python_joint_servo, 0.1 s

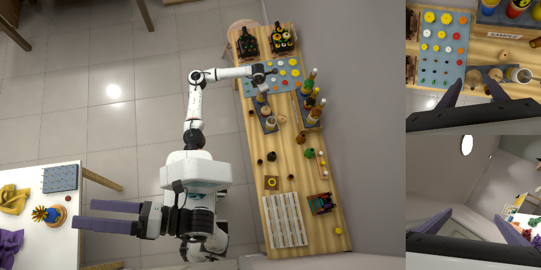R joints 156 -3 -15 31 10 69 -120, -106 -147 1023, -97 8 24, -20 36 -91, 128. L joints 96 92 -92 91 -94 85 21, 401 591 143, 16 6 -99, 36 -93 0, 69. Torso joints 310. Base. Camera 224 -209 1694, -10 33 -94, 99 0 -10
right.servo_j([2.726, -0.058, -0.256, 0.535, 0.172, 1.209, -2.102])
right.gripper.move(0.128)
left.servo_j([1.679, 1.598, -1.602, 1.589, -1.634, 1.488, 0.359])
left.gripper.move(0.069)
torso.move(0.310)
base.move(0.000, 0.000, 0.000)

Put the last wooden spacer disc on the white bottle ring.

right.servo_j([2.726, -0.057, -0.256, 0.536, 0.172, 1.208, -2.102])
left.servo_j([1.736, 1.553, -1.504, 1.541, -1.631, 1.660, 0.329])
